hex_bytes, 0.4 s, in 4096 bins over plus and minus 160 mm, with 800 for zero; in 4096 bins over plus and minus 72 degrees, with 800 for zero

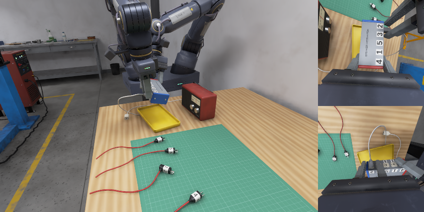R -50 208 540, 5 99 17, -32 -14 94, 30. L -42 224 641, -11 87 -47, -89 -30 -34, 60. Camera 344, -2 44 90, 100 4 0

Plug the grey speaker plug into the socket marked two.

9827EB58385981485FBAA7617749758F386A84D8A7
